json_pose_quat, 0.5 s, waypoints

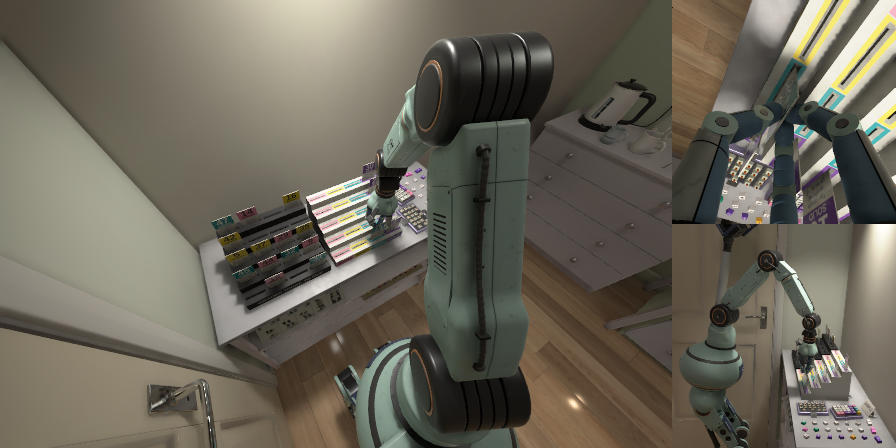R 390 -188 906, -5 1 -100, 100 -1 -5, 2, tips 0 -10 147, 7 4 146, -8 5 145. Base. Head -29 52. Camera 38 174 1525, 54 -30 -79, -48 -88 0
{"arm": {"position": [0.390, -0.188, 0.906], "rotation": [0.020, -0.710, -0.703, 0.012], "gripper": 0.002, "thumb": [0.000, -0.010, 0.147], "index": [0.007, 0.004, 0.146], "middle": [-0.008, 0.005, 0.145]}, "base": [0.000, 0.000, 0.000], "head": [-0.503, 0.904]}

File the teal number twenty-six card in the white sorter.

{"arm": {"position": [0.390, -0.188, 0.898], "gripper": 0.000, "thumb": [0.000, -0.002, 0.143], "index": [0.004, 0.000, 0.143], "middle": [-0.006, 0.001, 0.143]}, "head": [-0.502, 0.904]}
